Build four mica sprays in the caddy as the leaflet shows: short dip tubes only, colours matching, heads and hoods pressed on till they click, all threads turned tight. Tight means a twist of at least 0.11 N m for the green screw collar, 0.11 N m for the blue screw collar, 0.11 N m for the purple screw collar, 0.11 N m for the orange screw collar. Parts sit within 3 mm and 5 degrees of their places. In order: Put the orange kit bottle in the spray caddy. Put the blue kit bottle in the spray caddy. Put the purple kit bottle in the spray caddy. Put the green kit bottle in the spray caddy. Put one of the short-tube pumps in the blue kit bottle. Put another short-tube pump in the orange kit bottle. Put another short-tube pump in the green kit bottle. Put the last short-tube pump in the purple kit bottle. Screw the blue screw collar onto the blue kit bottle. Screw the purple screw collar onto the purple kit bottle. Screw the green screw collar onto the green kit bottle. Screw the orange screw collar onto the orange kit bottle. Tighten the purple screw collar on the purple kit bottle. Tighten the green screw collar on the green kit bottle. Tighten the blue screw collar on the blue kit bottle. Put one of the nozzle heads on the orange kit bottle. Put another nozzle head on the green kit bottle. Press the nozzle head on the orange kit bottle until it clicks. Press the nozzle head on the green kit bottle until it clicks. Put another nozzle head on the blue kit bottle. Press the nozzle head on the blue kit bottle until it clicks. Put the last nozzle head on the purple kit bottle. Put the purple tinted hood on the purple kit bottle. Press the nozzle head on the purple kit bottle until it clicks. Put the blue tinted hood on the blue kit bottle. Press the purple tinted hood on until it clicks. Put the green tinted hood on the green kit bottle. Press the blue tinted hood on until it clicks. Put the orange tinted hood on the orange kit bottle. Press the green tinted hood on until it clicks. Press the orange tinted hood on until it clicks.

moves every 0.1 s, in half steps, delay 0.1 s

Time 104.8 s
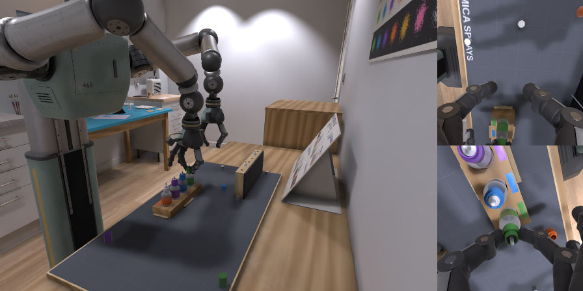C517 R478586452495600504417494556013t500485643i523578645m500516645r477578645e449472393 L496574495499600500592501461031t500525645i523398629m500477646r477400632e486470560

R496498500502392498500t500527486i500499501m500457472r500499500
R496498500500396498500e500486530
R496498500500408498500
R496500500500426500500e503500516
R496504498500458500500
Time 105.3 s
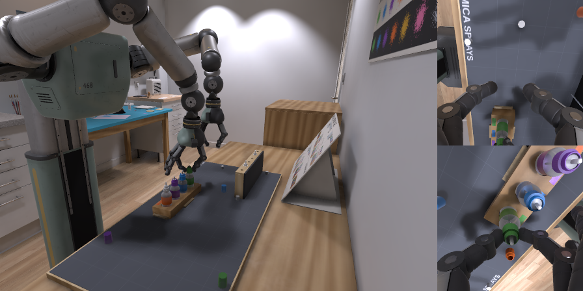C517 R477586452494600499407494463013t500485644i523578645m500516645r477577645e448466402 L496574495499600500592500461031t500525645i523398629m500477646r477400632e486470560

R498510498500492500500
R498508498500528500500
R498506498500560500500
R500506496500586500500
R498506496500602500500
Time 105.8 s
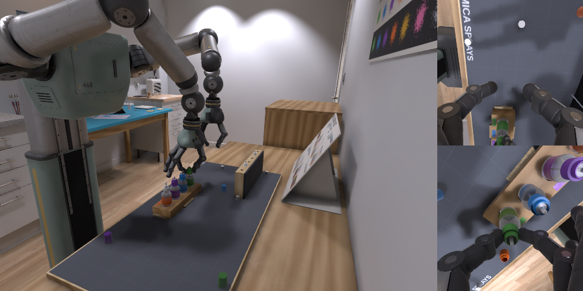C517 R477587452494600499406494466013t500485644i523578645m500516645r477577645e449469401 L496574495500600500592500461031t500525645i523398629m500477646r477400632e486470559

R498506496500610502500
R498506496500610502500e500534466
R498506496500610502500
R498506496498610500500
R498506494500610502500
